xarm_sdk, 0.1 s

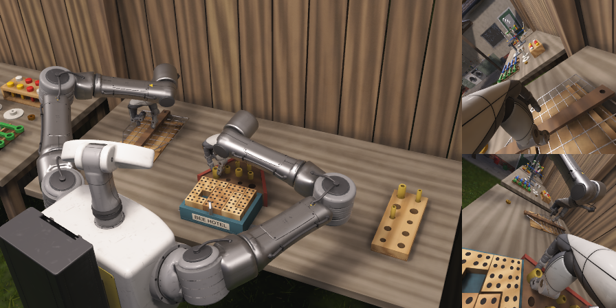R 543 108 82, 0 2 -100, 21 98 2, 7, tips 16 33 134, 17 65 135, 7 48 68, -11 46 60. L 614 483 70, 0 0 -100, 33 -94 0, 25, tips 14 -22 134, 17 -79 136, 6 -47 80, -11 -44 71. Base. Camera -511 -834 1188, 62 51 -60, 61 -79 -4
right.set_servo_cartesian([543.4, 108.3, 81.8, 178.9, -0.4, 168.0])
right.set_gripper_position(59)
right.move_thumb(15.7, 33.1, 133.7)
right.move_index(16.8, 64.5, 135.5)
right.move_middle(7.4, 48.4, 67.9)
right.move_ring(-11.2, 46.5, 60.0)
left.set_servo_cartesian([614.4, 483.4, 70.0, -180.0, 0.1, 19.2])
left.set_gripper_position(206)
left.move_thumb(13.8, -21.6, 134.0)
left.move_index(16.7, -79.4, 135.7)
left.move_middle(6.2, -46.6, 80.0)
left.move_ring(-10.7, -43.8, 71.4)
base.move(0.0, 0.0, 0.0)

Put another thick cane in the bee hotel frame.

right.set_servo_cartesian([544.5, 107.8, 68.9, 178.9, -0.3, 168.0])
right.set_gripper_position(58)
right.move_thumb(15.7, 32.2, 133.7)
right.move_index(16.8, 65.3, 135.4)
right.move_middle(7.3, 47.9, 68.2)
right.move_ring(-11.1, 45.7, 60.6)
left.set_servo_cartesian([614.4, 483.5, 70.0, -179.9, 0.1, 19.2])
left.set_gripper_position(209)
left.move_thumb(13.7, -22.0, 134.7)
left.move_index(16.5, -79.6, 135.7)
left.move_middle(6.1, -46.6, 80.1)
left.move_ring(-10.7, -43.9, 71.4)
